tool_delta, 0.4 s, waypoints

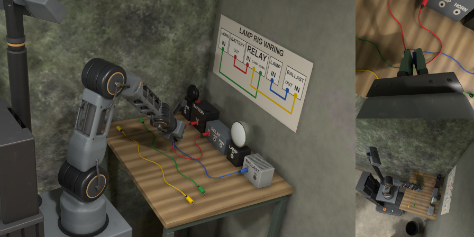R 85 865 1485, 39 72 57, 88 -12 -46, 12. Base. Camera 951, 5 47 88, 100 -10 0

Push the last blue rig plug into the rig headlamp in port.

R481631527452516534488 B500500500
